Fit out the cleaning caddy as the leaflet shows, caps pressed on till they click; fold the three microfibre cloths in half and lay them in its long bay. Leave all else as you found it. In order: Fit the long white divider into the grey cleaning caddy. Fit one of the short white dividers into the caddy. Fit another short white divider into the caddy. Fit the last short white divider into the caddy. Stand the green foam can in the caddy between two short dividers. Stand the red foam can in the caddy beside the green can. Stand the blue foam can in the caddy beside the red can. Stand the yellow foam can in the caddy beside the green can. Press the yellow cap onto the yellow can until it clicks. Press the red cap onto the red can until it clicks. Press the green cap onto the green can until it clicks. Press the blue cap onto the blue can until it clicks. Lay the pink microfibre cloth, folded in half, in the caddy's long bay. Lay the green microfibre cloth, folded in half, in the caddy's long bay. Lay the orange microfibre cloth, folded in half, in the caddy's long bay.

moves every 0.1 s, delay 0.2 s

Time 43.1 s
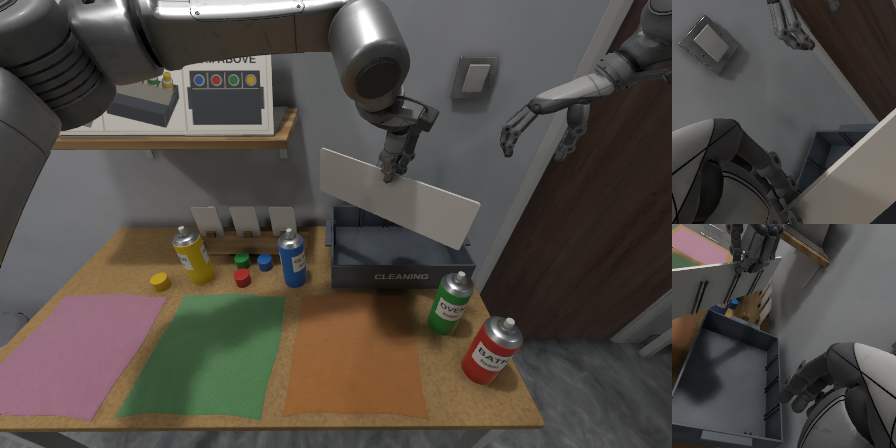C538 R604557380500600499409500542079t511504634i525598636m506599635r489599632e634532289 L526558363492599512440505420000t517457633i526442635m506442634r489443631e429507323 E500538

R514527502501511500500 L507504520500486499500t498470485
R512524502501510499500e506507493 L508504519501487499500t498470485
R510520501500509499500e504506494 L507504519501487499500t498470485
R508516501500507500500e502505498 L507504519500486499500t498470485
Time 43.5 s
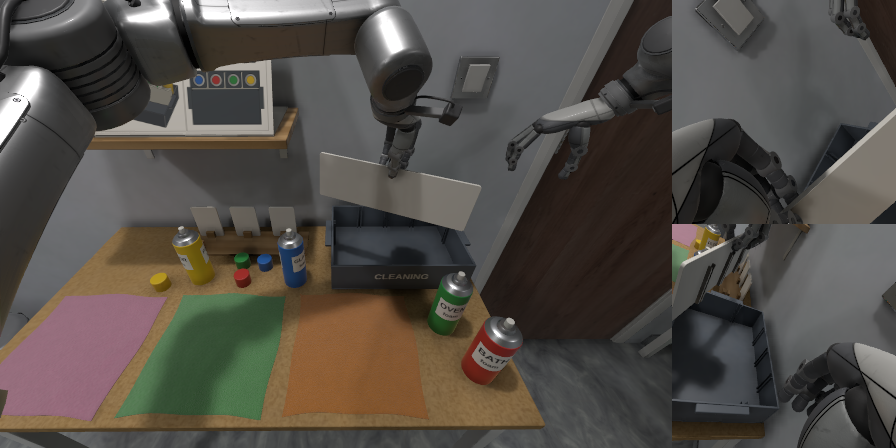C538 R611569382500600500417500557079t511503634i525598636m506599635r489599631e638536285 L530561372491599509458505409000t517457633i526442634m506442634r489443631e439508324 E500538

R505512501501504500500 L507504519500486499500t498470485
R503507500501503500500 L507506519501487499500t499470485m500506497
L507508519501489499500t499470485r500507496
L507511519501491499500t499470485
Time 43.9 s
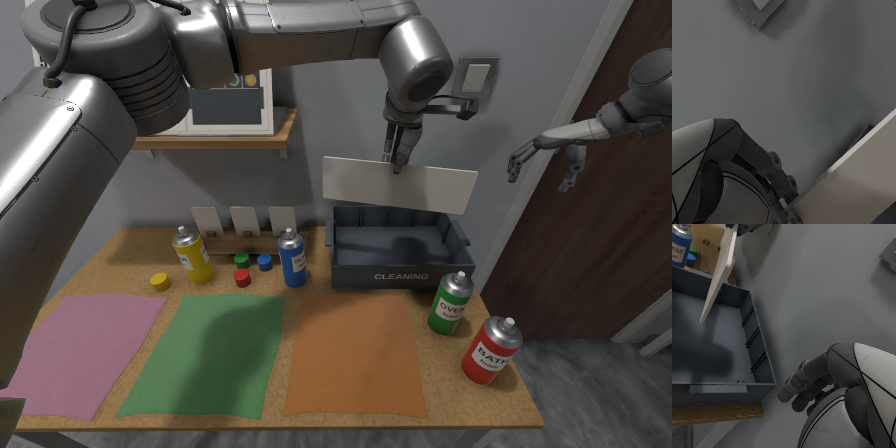C538 R615576383500600500423500564079t511503634i525598636m506599635r489599631e639537282 L534564382491599507480505402000t517457633i526442634m507442634r489443631e450510324 E500538

L506516519501492499500t499470485
L506520519501494500500t499470485
L506522518501496500500t499470485r500506497
L504521513501497500500t499470485
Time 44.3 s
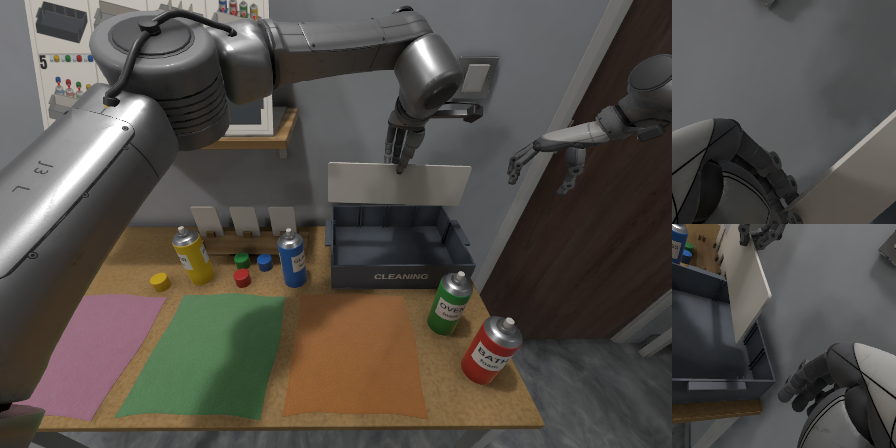C538 R615576383500600500424500564079t511503634i525598636m506599635r489599631e639537282 L537570390491599505492505400000t517457633i526442635m507442634r489443630e460516325 E500538

L501519507501498500500t499470485
L500516503t499470485
L499512501t499470485
L499507499t499470486i495519491
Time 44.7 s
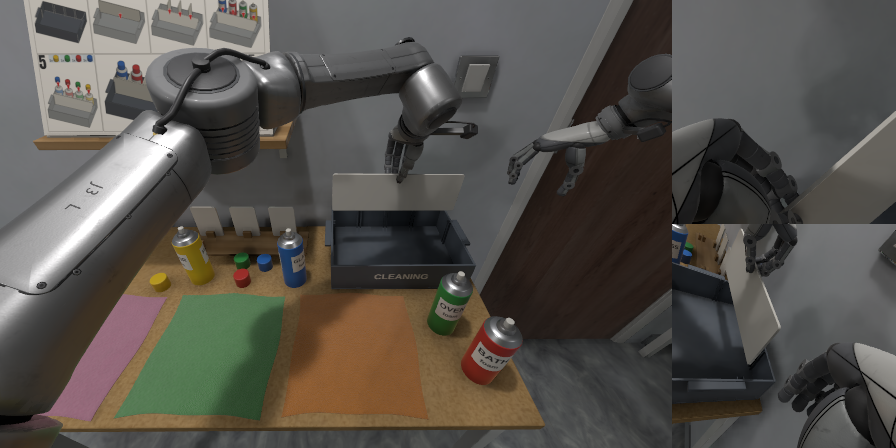C538 R615576383500600500424500564079t511503634i525598636m506599635r489599631e639537282 L538579396490599505496505400000t517457633i526442635m507442634r489443630e465522326 E500538

Lt499470486
Lt499470485
Lt499470485
Lt499470485
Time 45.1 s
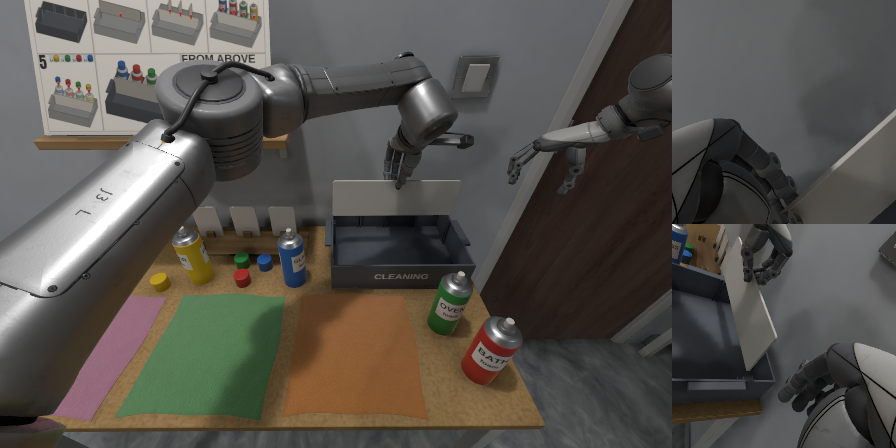C538 R615576383500600500423500564079t511503634i525598636m506599635r489599631e639537282 L539582396490599506496505400000t517457633i525441635m507442634r489444630e465523326 E500538

Lt499470485
Lt499470485
R498498499 Lt499470485
Lt499470485
Lt499470485
Lt499470485
Lt499470485
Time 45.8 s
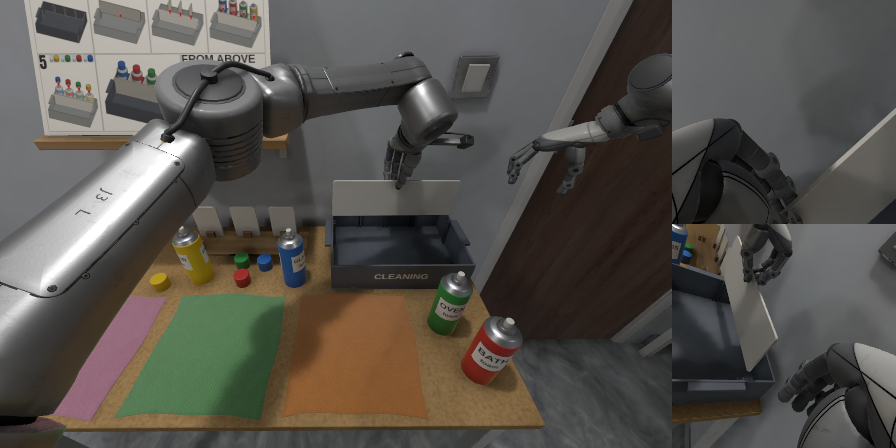C538 R615576383500600500423500564079t511503634i525598636m506599635r489599631e639537282 L539582396490599506496505400000t517457633i525441635m507442634r489444630e465523326 E500538

Lt499470485
L499500499500500499500t499470485
L499502499500501499500t499470485
L498503499501502498500t499470485
L498504498501503498500t499470485i496520490
L498504498501503498500t499470485
L499503499501502498500t499470485
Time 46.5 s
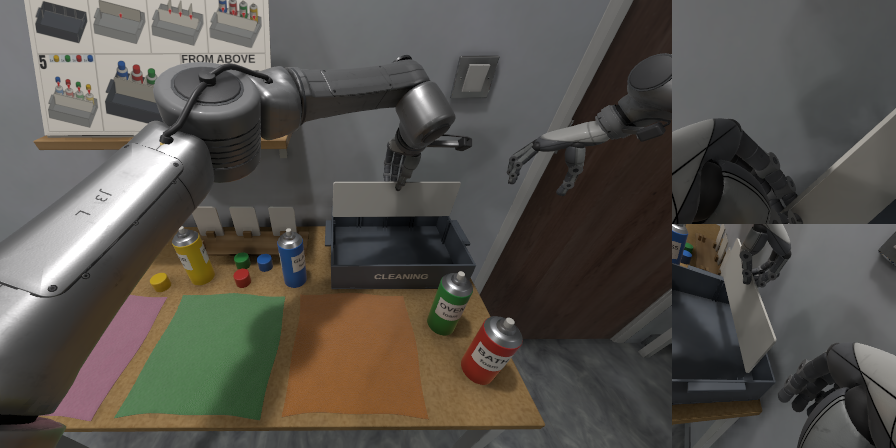C538 R615576383500600500423500564079t511503634i525598636m506599635r489599631e639537282 L539584396492599507494506400000t517457633i525441635m507442634r489444630e462524327 E500538

L499503499t499469485i493518491
L499502499500501499500t500469485i493517491m499505498
Lt500468485r500508496
Lt500467484
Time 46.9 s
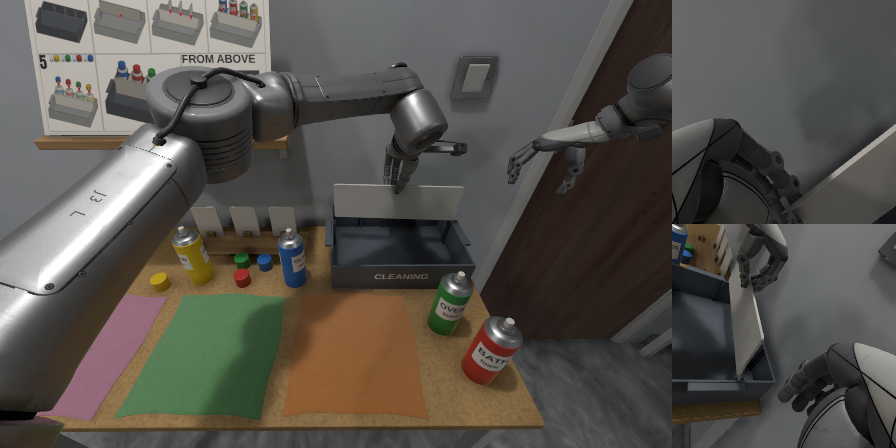C538 R615576383500600500423500564079t511503634i525598636m506599635r489599631e639537282 L539586396494600508491507401000t517458633i530444634m507442634r489442631e461525328 E500538

Lt500468485i494519491r500507497
Lt500469485i495521490r500504498
Lt500469485
L498499499500501500500t500469484
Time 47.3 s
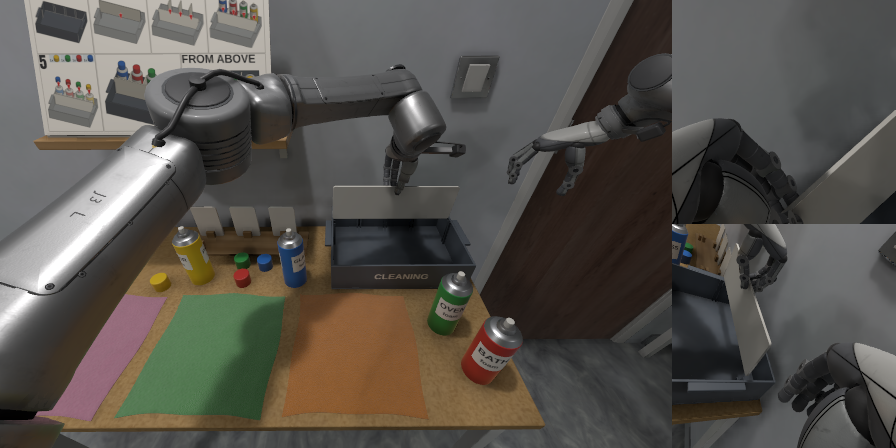C538 R615576383500600500423500564079t511503634i525598636m506599635r489599631e639537282 L539586397495600507491507401000t517457633i526442635m506442634r489444630e461525328 E500538

L498499499499501499500t500469484
L499499499497501498500t500469484
L499499499497501498500t500469484i495521489
L499499498497501499500t500469485
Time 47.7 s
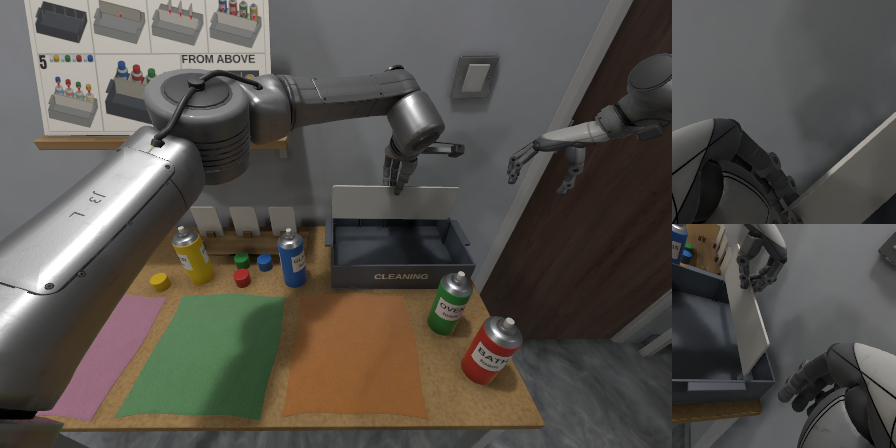C538 R615576383500600500424500564079t511503634i525598636m506599635r489599631e639537282 L539586397496600506490506401000t517457633i525441635m506442634r489445629e460526328 E500538

L499499498t500469485
Lt500469484
L499499499500500499500t500469484
Lt500469484i494521489
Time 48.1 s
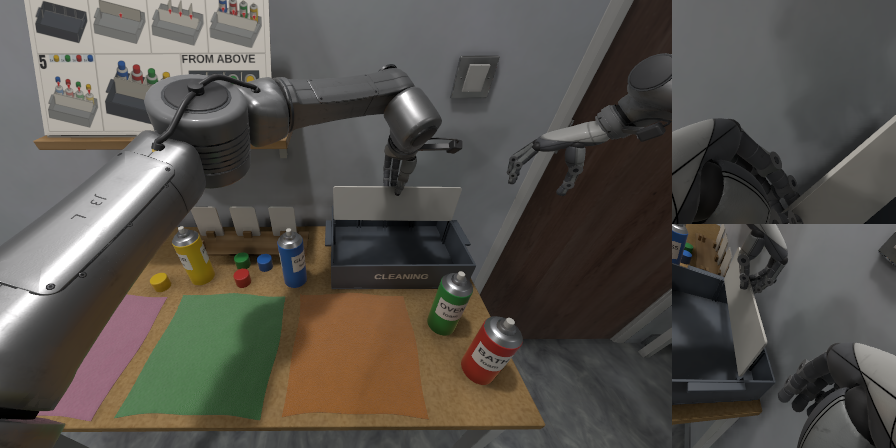C538 R615576383500600500423500564079t511503634i525598636m506599635r489599631e639537282 L539587396497600503488502401000t517457633i527442635m506442634r488444630e460527328 E500538

Lt500469485
Lt500469485
Lt500469485
L498498498t500469485
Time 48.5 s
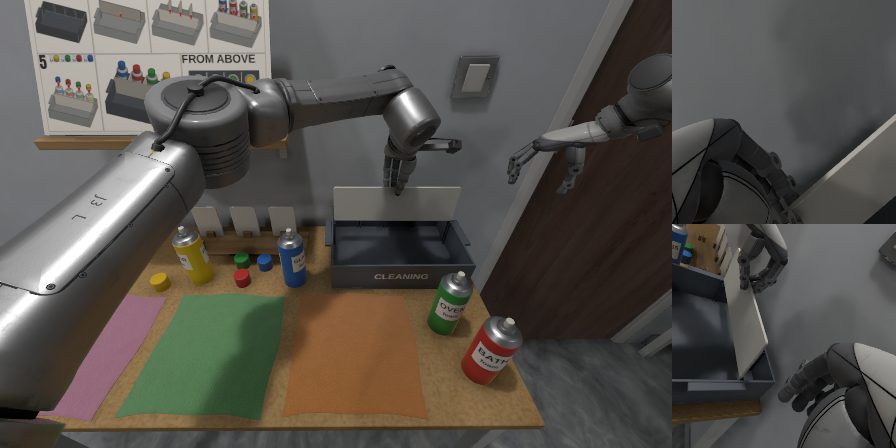C538 R615576383500600500424500564079t511503634i525598636m506599635r489599631e639537282 L539587397498600502488502401000t517457633i526442635m506442634r488444630e460527328 E500538

Lt500469485
L498498498t500469485
Lt500469485
Lt500469485
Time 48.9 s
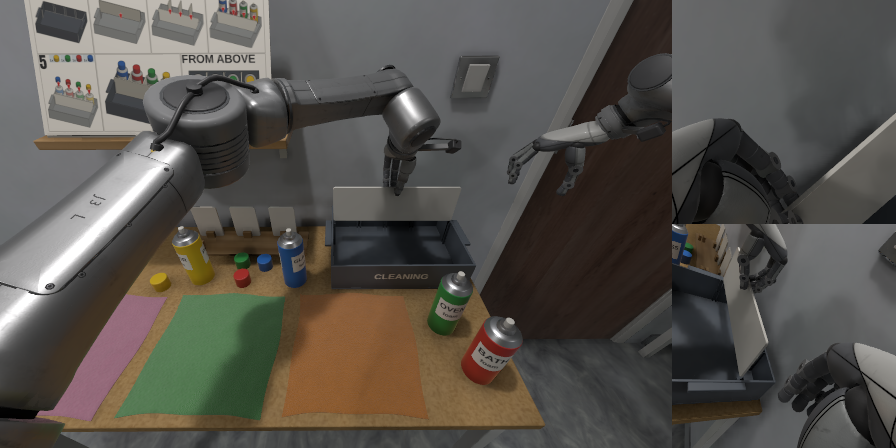C538 R615576383500600500423500564079t511503634i525598636m506599635r489599631e639537282 L539587396498600503488502401000t517457633i526442635m506442634r488444629e459527328 E500538

Lt500469485
Lt500469485
L499500499501499500500t500469484
L499502499t500469484r501504498
L499503499501499500500t500469484i495522488
L498503498t500469484
L498503498t500469484r500503499
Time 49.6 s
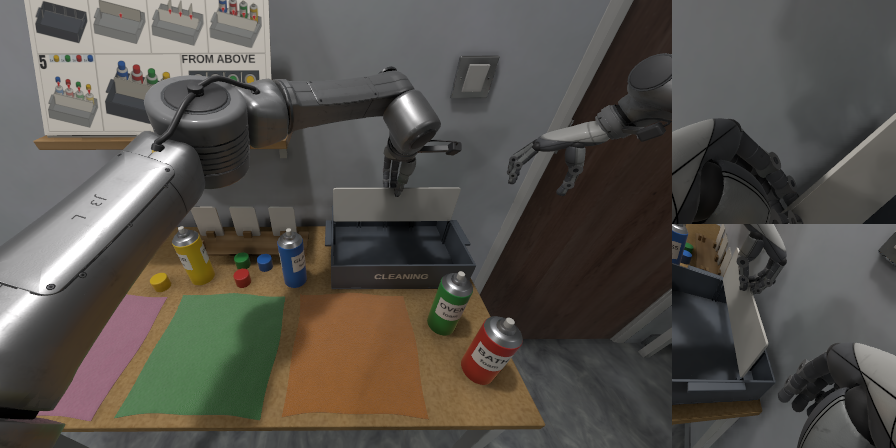C538 R615576383500600500423500564079t511503634i525598636m506599635r489599631e639537282 L539588397498600504490503401000t517457633i525442635m506442634r489444629e460527328 E500538

L499503499t500469485i496522489
L499504499t500469485
L498504498t500469485
L498504499t500469484i498521489
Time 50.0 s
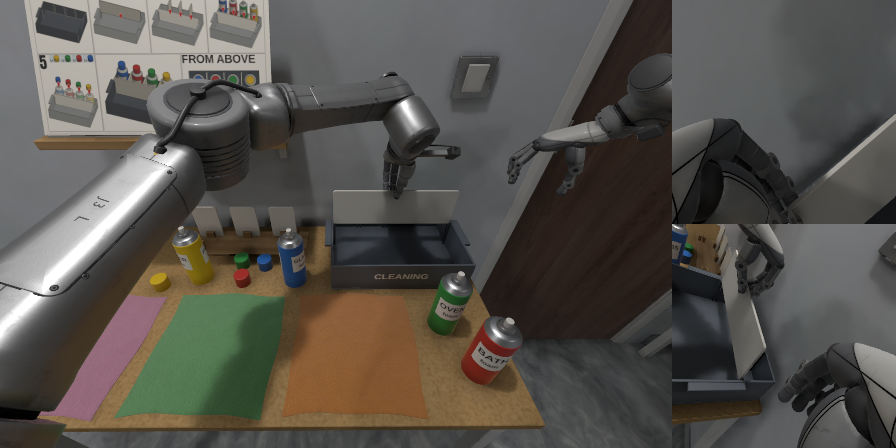C538 R615576383500600500423500564079t511503634i525598636m506599635r489599631e639537282 L539590397498600504490503401000t517457633i523442635m506442634r489444630e460528329 E500538

L497505499t500469484
L497498499t500469485
Lt500469485
Lt500469485
